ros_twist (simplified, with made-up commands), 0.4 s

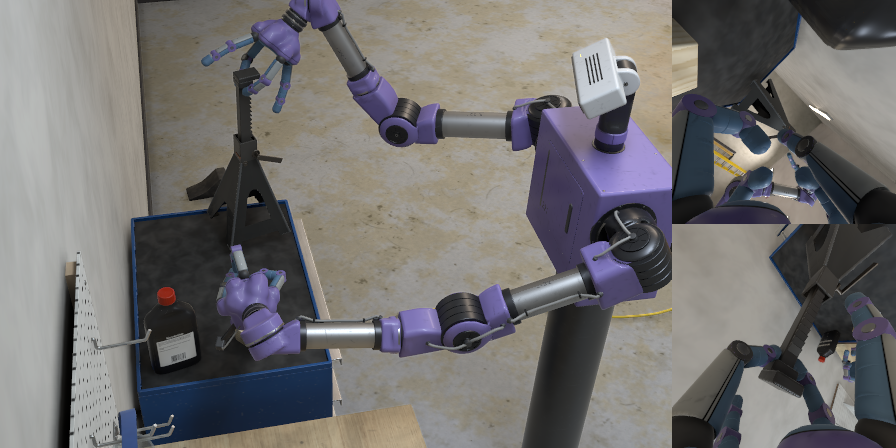R 766 -421 470, 67 20 -71, -27 96 1, 17, tips 0 -19 179, 116 0 177, 6 17 178, -116 0 177. L 830 -54 193, 18 -97 -17, 98 19 -1, 15, tips 0 0 179, 34 0 132, 0 -34 132, -34 0 132. Camera 839 1486 1508, -12 -78 -61, -99 16 0

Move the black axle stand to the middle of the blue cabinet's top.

right_twist: {linear: {x: -0.002, y: -0.001, z: 0.005}, angular: {x: -0.03, y: -0.01, z: 0.00}}
right_gripper: {position: 0.002}
right_thumb: {thumb_x: 0.000, thumb_y: 0.000, thumb_z: 0.000}
right_index: {index_x: 0.000, index_y: 0.000, index_z: 0.000}
right_middle: {middle_x: 0.000, middle_y: 0.000, middle_z: 0.000}
right_ring: {ring_x: 0.000, ring_y: 0.000, ring_z: 0.000}
left_twist: {linear: {x: 0.000, y: 0.000, z: 0.000}, angular: {x: 0.00, y: 0.00, z: 0.00}}
left_gripper: {position: 0.015}
left_thumb: {thumb_x: 0.000, thumb_y: 0.000, thumb_z: 0.000}
left_index: {index_x: 0.000, index_y: 0.000, index_z: 0.000}
left_middle: {middle_x: 0.000, middle_y: 0.000, middle_z: 0.000}
left_ring: {ring_x: 0.000, ring_y: 0.000, ring_z: 0.000}
